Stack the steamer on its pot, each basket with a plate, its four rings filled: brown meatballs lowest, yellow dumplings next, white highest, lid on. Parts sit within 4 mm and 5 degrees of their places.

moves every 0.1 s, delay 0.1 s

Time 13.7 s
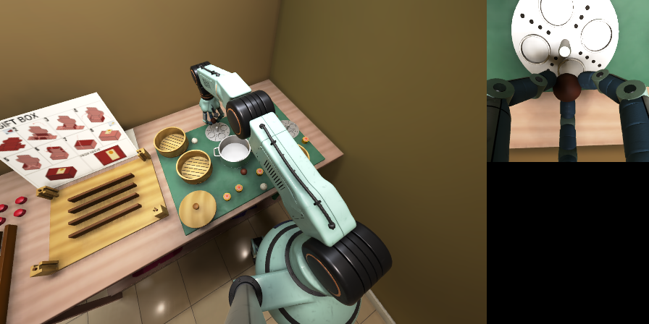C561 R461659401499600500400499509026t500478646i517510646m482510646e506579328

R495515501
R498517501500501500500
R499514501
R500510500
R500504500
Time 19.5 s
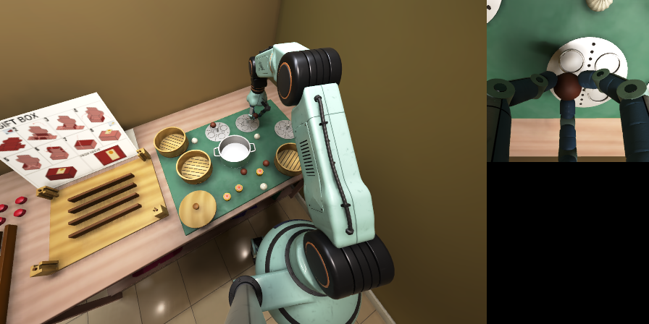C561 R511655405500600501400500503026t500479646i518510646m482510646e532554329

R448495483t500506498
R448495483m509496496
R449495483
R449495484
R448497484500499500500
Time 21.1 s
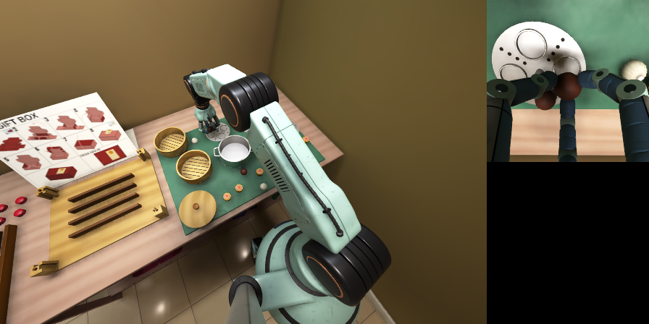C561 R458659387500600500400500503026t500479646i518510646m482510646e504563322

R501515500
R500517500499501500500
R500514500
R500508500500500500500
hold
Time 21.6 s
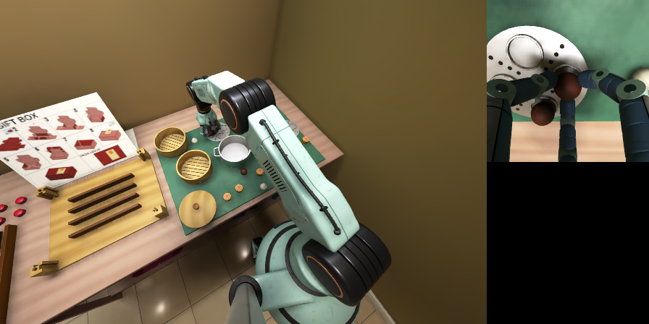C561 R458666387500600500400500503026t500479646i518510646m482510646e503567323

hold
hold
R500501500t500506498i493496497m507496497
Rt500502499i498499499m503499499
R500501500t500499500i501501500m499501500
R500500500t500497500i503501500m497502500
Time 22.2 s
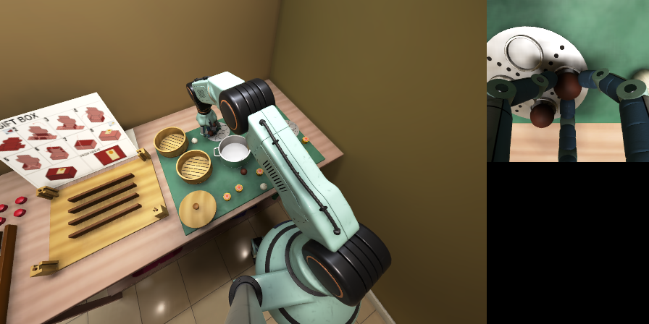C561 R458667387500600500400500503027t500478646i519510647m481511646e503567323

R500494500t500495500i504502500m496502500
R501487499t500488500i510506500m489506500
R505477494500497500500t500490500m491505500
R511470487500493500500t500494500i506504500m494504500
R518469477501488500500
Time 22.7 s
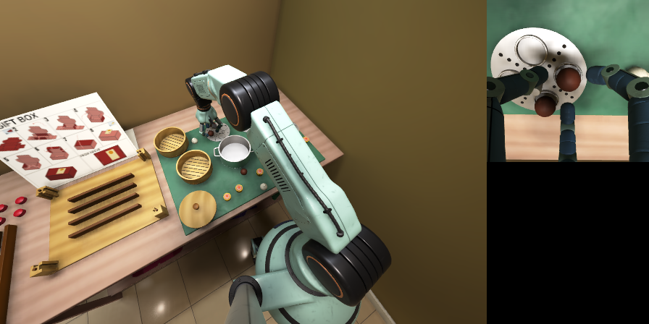C561 R460660385500600500400500500049t500467646i528516647m472516646e504563321

R524472469501485499500
R527475464500484499500
R527480464500483499500
R528484464500482500500
R528487464500482500500
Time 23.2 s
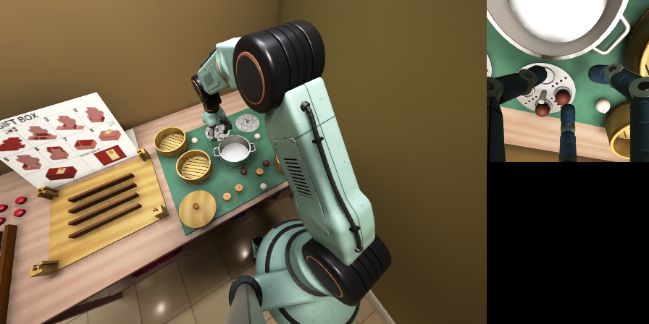C561 R474646366499600502405500468051t500466646i529516647m471517646e516533307

R529490464500483499500
R529493464500483499500
R528497464500483499500
R529500463500482500500
R529507462500482500500
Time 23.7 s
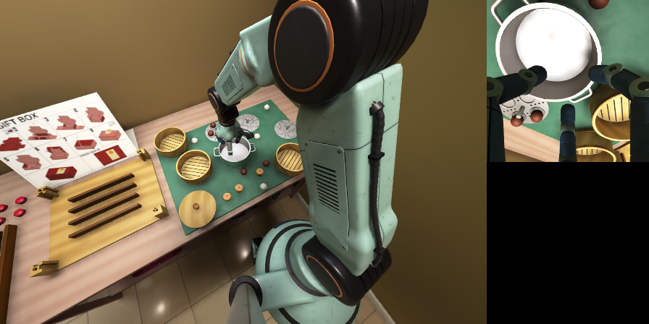C561 R490643346499600504421501439051t500466646i529516647m471517646e526519293

R528515463500483500500
R524525469500485500500
R518531477500487500500
R510528487500491499500
R504521495500495499500
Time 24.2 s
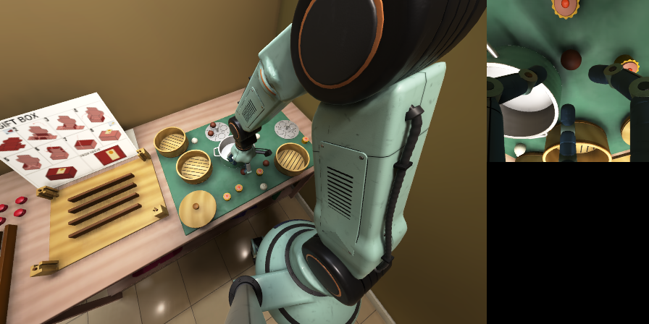C561 R501656332498600504440502420051t500466646i529516647m471517646e527518293

R501511499500498500500
hold
hold
R500508501t500505500i495498500m504498500
R499516501499500499500
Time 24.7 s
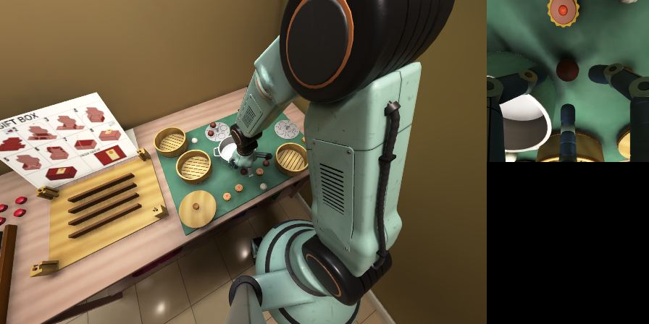C561 R502660332498600504441502419049t500467646i529516647m472517646e526521296

R499519502498500498500t500505500m504498500
R499519501497500498500t500505500i496497500m504497500
R500516500t500505500i496497500m504497500
R500512500t500505500i496497500m504497500
R500506500t500505500i495498500m504498500
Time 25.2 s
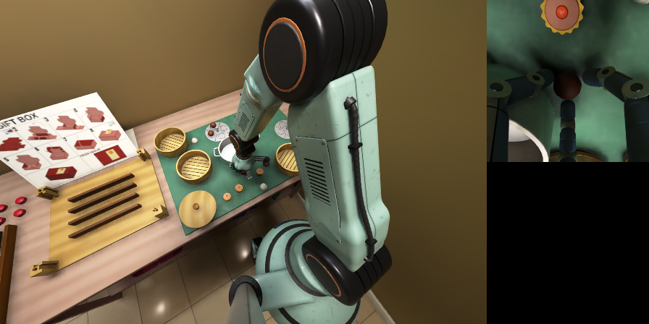C561 R501668332500600500441500419035t500475646i522513647m477513647e522526302

R500502500t500505500i495498500m504498500
Rt500505500i495498500m504498500
Rt500502500i498499500m502499500
R500499500t500503499i496497498m504498498
R500492500t500506497i492495496m508495496
R500483500t500508496i488493494m512493494
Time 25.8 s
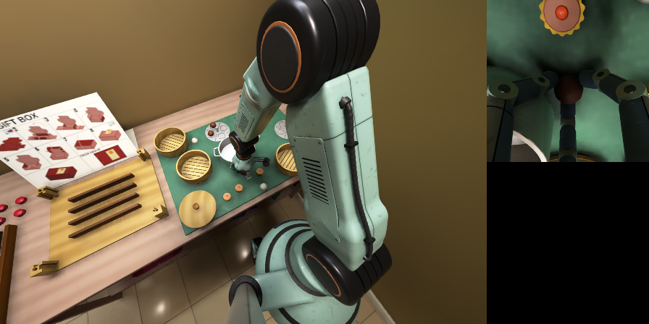C561 R501669332500600500441500419027t500480647i519511647m480511647e521527303

R500471500m511494495
R499461503
R494460515500504500500i490494495
R489467528499509500500
R484477539499511500500
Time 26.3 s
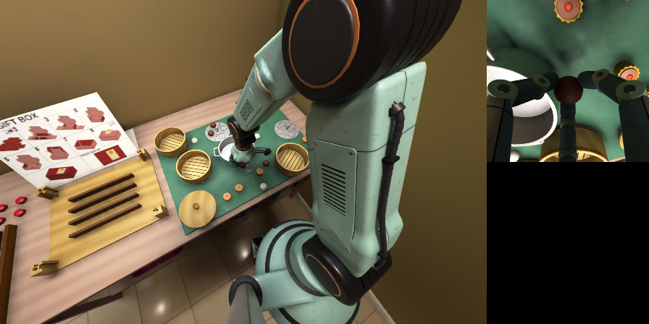C561 R500651336500600501438500422025t500481646i518510646m481511646e527519294

R482485545500512500500
R481493546500513500500
R481497547500514500500
R482501547500514500500
R482504546501514500500
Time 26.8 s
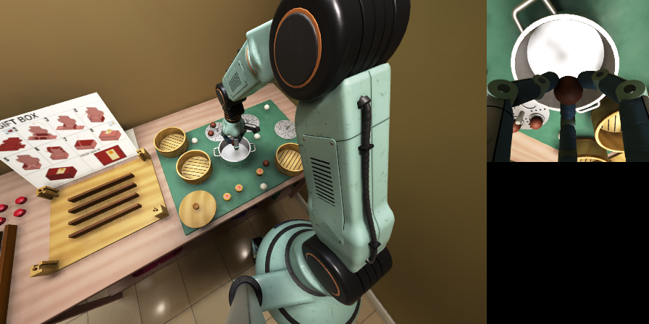C561 R491645358500600499422500437025t500480646i518510646m481511646e524526302

R481506546501515500500
R481509546501514501500
R482513546501513501500
R482516545501513500500
R483519541501512500500
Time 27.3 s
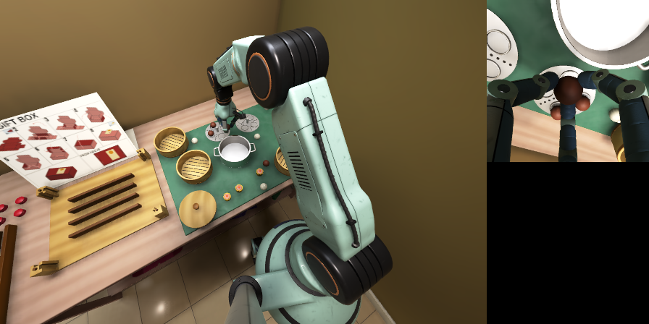C561 R481649383500600499409500459025t500480646i518510646m481511646e517544317

R486521535501510501500
R491520525501507501500
R495516514501504500500
R497508506
hold
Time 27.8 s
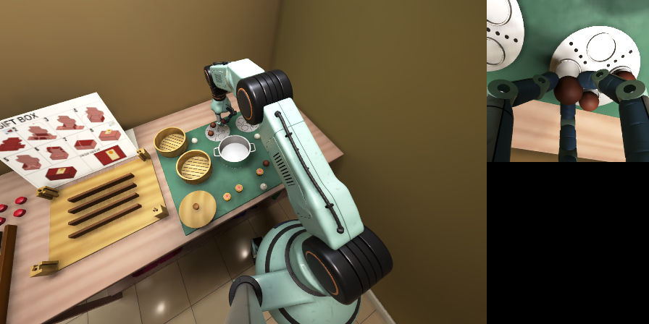C561 R475659399500600499403500475025t500480646i518510646m481511646e513566327

hold
hold
R500509500
R500518500
R500520500500501501500
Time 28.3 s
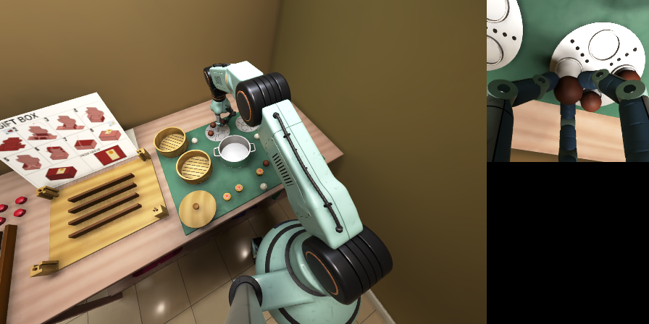C561 R474661400500600500403500475025t500480646i518510646m481511646e512567328

R500515500
R500508500
hold
hold
hold
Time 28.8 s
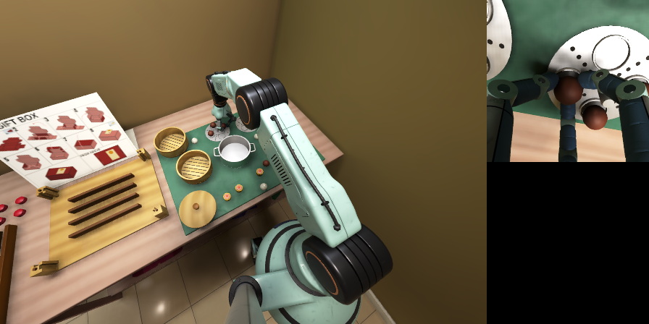C561 R474668400499600500403499476025t500480646i518510646m481511646e512571329

R500501500t500504499i495497498m505497498
R500502500t500501500i499500500m501500500
Rt500498500i502501500m498501500
R500501500t500496500i504502500m497502500
R500494500t500489499i510506500m491505499
R501485499t500487500i513508501m490506500
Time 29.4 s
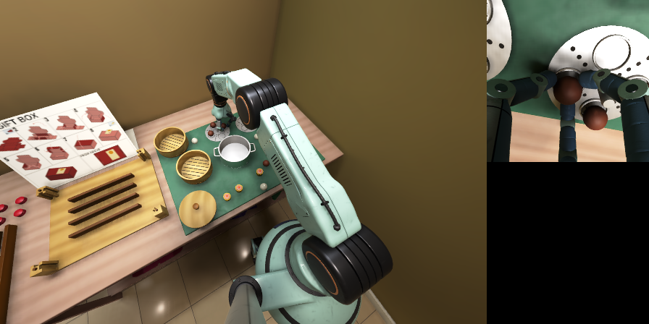C561 R474667400499600500403499476034t500475647i521512646m477513646e512570329

R505472495500505500500t500491500i508505500m493504500
R510463490500510499500
R520465480500514499500
R529473470500517500500
R533484465499519500500
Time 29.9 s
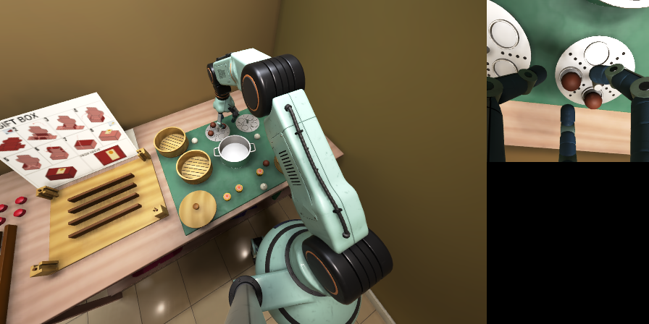C561 R481652393500600501400500492052t500466647i529517646m471517646e516555324

R533491465499519500500
R532496466499519500500
R532498466499519499500
R533499466499519499500
R532500467500518500500
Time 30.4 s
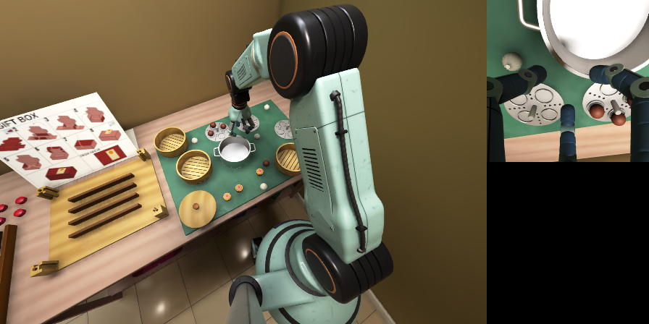C561 R500649372500600500405499532052t500466647i529517646m471517646e527531310

R532500466500519500500
R532500466499519499500
R533502465499519499500
R534505465499518500500
R534511464499518500500
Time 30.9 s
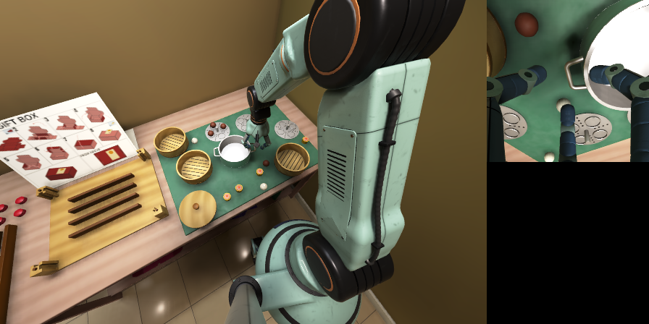C561 R519650353499600501422499563052t500466647i529517646m471517646e536521300

R531517467499516499500
R520520479499511499500
R510519490500507500500
R503512496
hold
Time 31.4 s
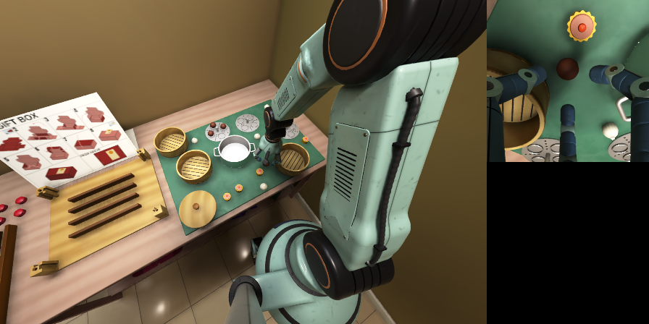C561 R528659343500600500436499577052t500466647i529517646m471517646e539521301

hold
hold
R500507501t500505500i496498500m504498500
R500515502
R500519501t500505500i496498500
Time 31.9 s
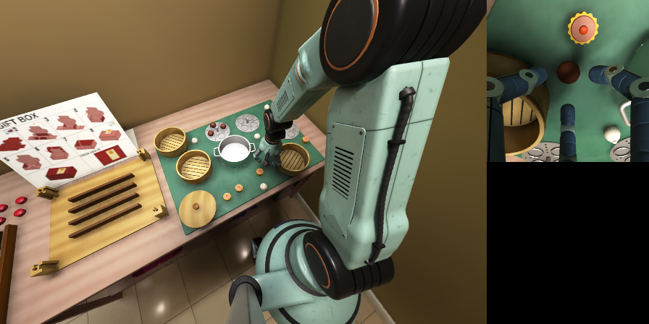C561 R528662343500600500435500576046t500470647i527516646m473516646e539523304

R500519500t500505500i496498500m504498500
R500516500t500505500i496498500m504498500
R500512500t500505500i496498500
Rt500505500i496497500m504498500
Rt500505500i497497500m504498500
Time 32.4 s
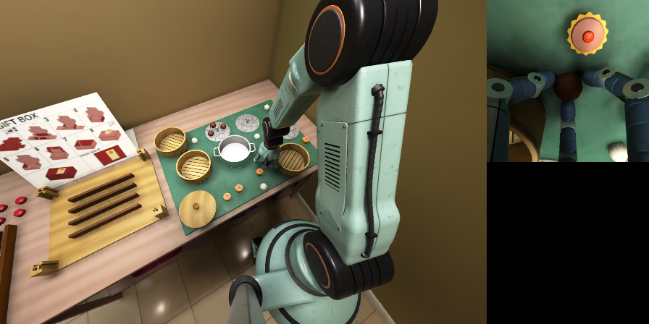C561 R528669343500600500435500576035t500476646i522513646m477513646e537527309

R500500500t500505500i496497500
Rt500505500i496498500m504498500
R500499500t500499500i501500500m504498500
R500491500t500502499i498499499m501499499
R499481501t500505498i493496497m505497498
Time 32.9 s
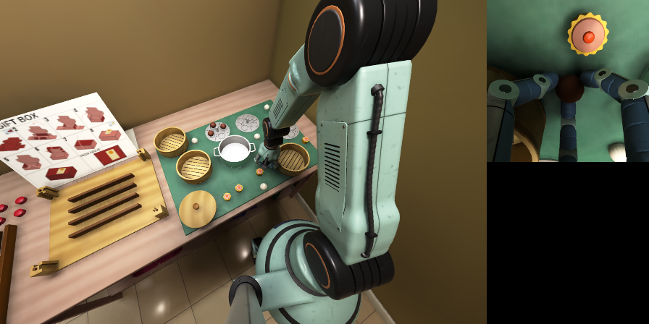C561 R528669343500600500435500576028t500479647i521512647m481511647e537527309

R494468505500498499500t500508497i490495496m506496497
R487460510499495499500
R477461518499492500500i492494496m507495496
R468468525500491500500t500507497i491493496m509495496
R462476529500491500500i492494497m507496497
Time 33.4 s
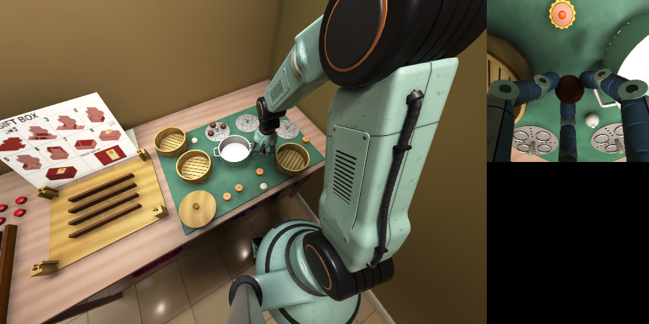C561 R519649351501600500428500569025t500481647i519511646m482511646e536520299

R459484531500491500500i491494496m508496497
R458491532500490501500t500508496i490494495m509495496
R456496533500490501500t500507497i491494496m508495497
R456501533500490500500i492495496m507496497
R456505533500490500500i491494496m508495496
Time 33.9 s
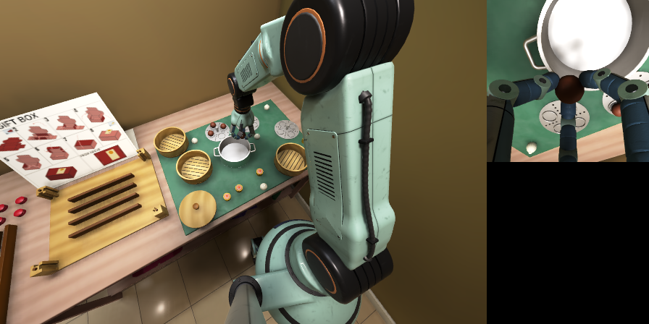C561 R498644366501600500417501556025t500481646i519511646m482511646e528526304

R458510533501490501500t500508497i490493495m509494496
R460516531501491501500i489493495
R463523528501492501500
R469529524501493501500t500509496
R481527515501495501500
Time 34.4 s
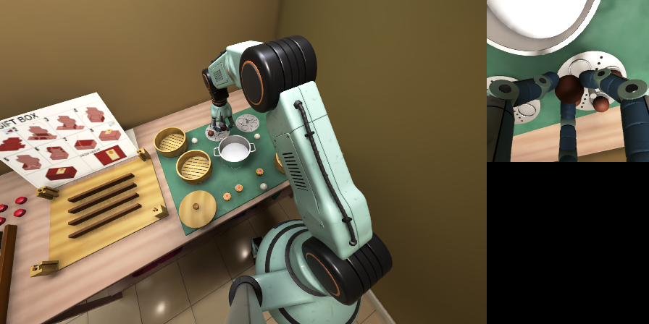C561 R475654384501600500409501540025t500481646i519511646m482511646e513549319

R491522507501497501500
R498511502t500507497i491494496m508495497
R500503501500499500500t500506498i493495497m506496498
Rm506496497
hold
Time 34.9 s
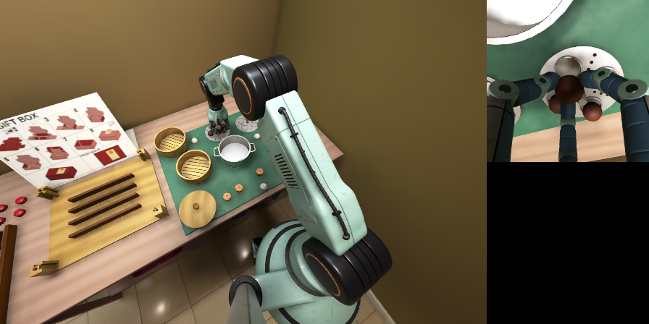C561 R472660386500600500407500537026t500481647i519511646m481511646e511554321

R500502500
R501510499
R501518499
R501518500
R500515500
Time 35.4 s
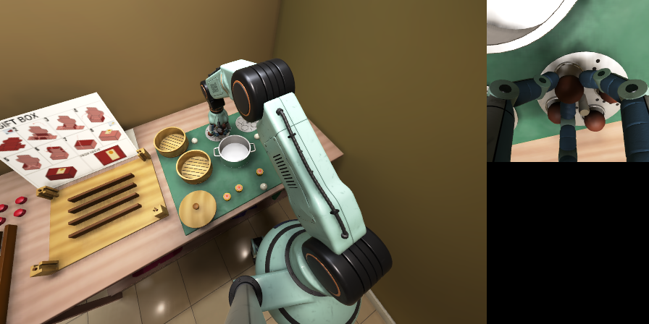C561 R472665386500600500407500537026t500481647i519511646m482511646e511556322

R500509500
hold
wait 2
Rt500503499i496497499m503498499
R500501500t500499500i499500500m501500500
Rt500498500i502501500m498501500
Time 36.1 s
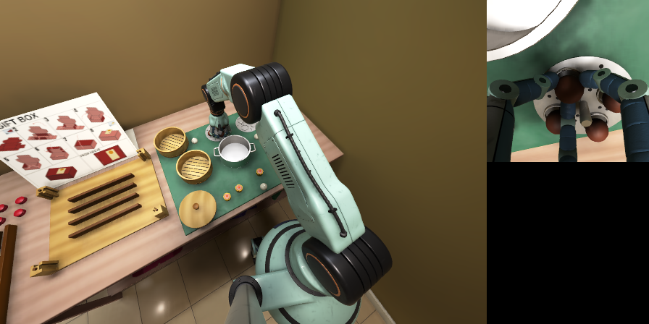C561 R473668386500600500407500537026t500481647i519511646m481511646e510559323

R500500500t500496500i503502500m496502500
R500494500t500496500i504502500m496502500
R500488500500501500500t500495500
R500482501500505500500i501501500m499501500
R498479502500509500500
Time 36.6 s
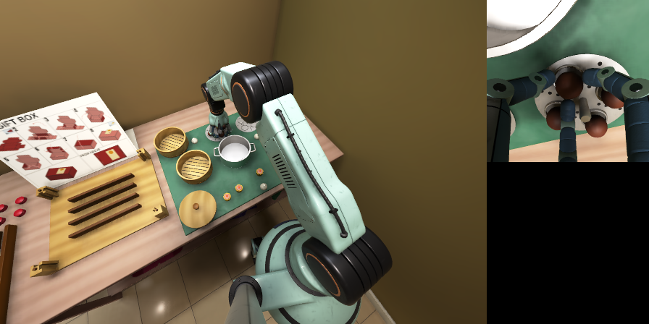C561 R473666386500600500407500538036t500475647i523513647m477513646e511557323

R495482505500513500500
R493487508500516500500
R491492511500518500500
R490495512500517500500
R490498512500514500500
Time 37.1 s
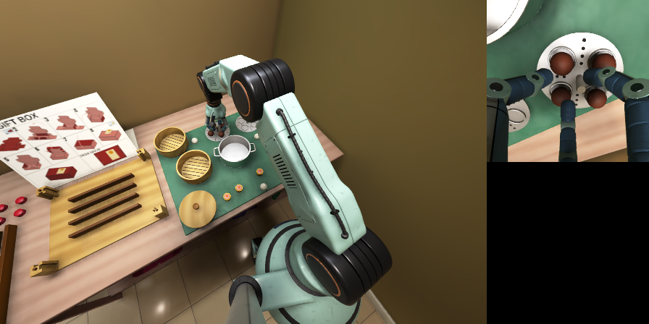C561 R469657390500600500422500563037t500473647i523514647m477513646e510559323

R491499511500510500500
R494500507500505500500
hold
hold
hold
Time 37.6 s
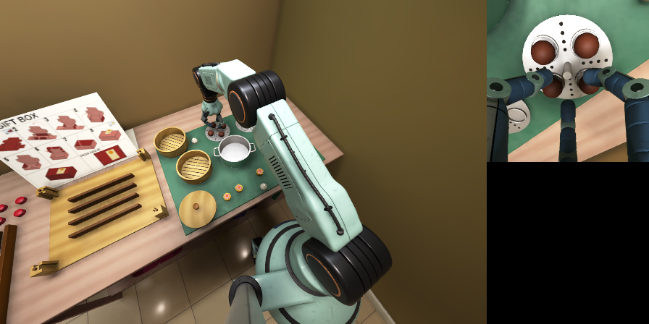C561 R466656394500600500430500572037t500473647i523514647m477513646e508564324

R500500500500494500500
R500500500500489501500
R500500500500486501500
R501499500501487500500
R500499500501492500500
